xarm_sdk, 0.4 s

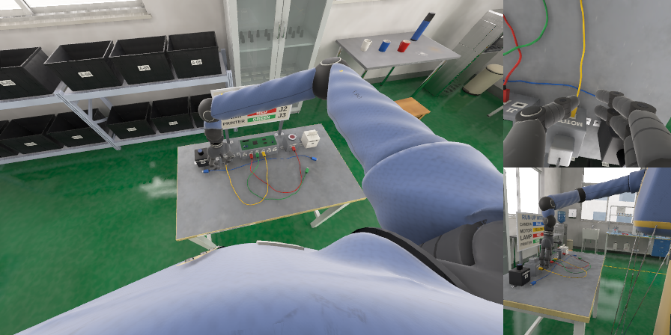R 657 112 96, 4 3 -100, -31 95 1, 27, tips 0 -25 177, 15 24 178, -15 24 178. Camera 128 -9 881, 53 -5 -85, -9 -100 0
arm.set_servo_cartesian([656.9, 112.3, 96.2, 179.3, 2.9, -162.1])
arm.set_gripper_position(149)
arm.move_thumb(0.0, -25.3, 177.0)
arm.move_index(15.2, 23.7, 178.4)
arm.move_middle(-15.2, 24.1, 178.5)

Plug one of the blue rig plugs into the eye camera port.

arm.set_servo_cartesian([665.3, 165.4, 74.4, 180.2, -0.1, -164.6])
arm.move_thumb(0.0, -24.5, 177.0)
arm.move_index(15.2, 23.1, 178.5)
